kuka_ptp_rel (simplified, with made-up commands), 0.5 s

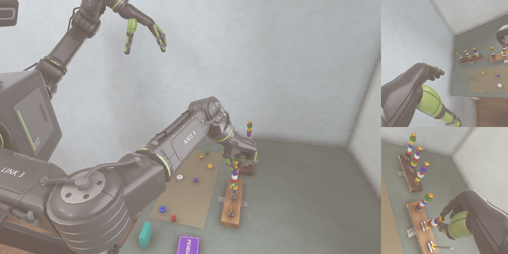R joints 86 37 -82 83 64 -66 39, 627 -168 145, 0 0 -100, 99 17 0, 3, tips 13 34 124, 17 61 126, 6 44 77, -10 41 68, -21 40 61. L joints 137 39 -89 101 -81 96 -118, 425 141 438, 0 0 -100, -100 0 0, 96, tips 15 12 123, 21 -106 124, 4 -106 125, -13 -107 122, -28 -104 102. Torso joints 372. Base. Camera 393 -632 544, 19 86 -47, 97 -24 -4

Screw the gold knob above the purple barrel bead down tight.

R: PTP_REL {A1 -0.01, A2 -0.02, A3 -0.01, A4 -0.05, A5 0.01, A6 0.02, A7 -0.03}
R: GRIP(10.4)
R: SET_thumb({thumb_x -4.0, thumb_y -8.9, thumb_z 1.3})
R: SET_index({index_x 1.6, index_y 9.6, index_z 1.2})
